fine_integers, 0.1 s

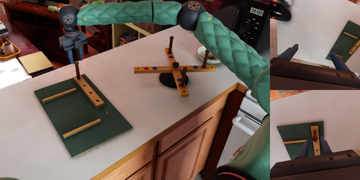R 935 65 1052, 0 0 -100, -3 -100 0, 36. L 826 524 1243, 0 0 -100, 0 -100 0, 110. Camera 44 547 1655, 56 -55 -62, -69 -73 2
93531,6461,105186,31364,-497,19,3644,82559,52388,124343,31414,7,-32,11000

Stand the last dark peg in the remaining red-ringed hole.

93619,6501,103095,31363,-504,19,3644,82627,52354,124313,31423,6,-23,11000
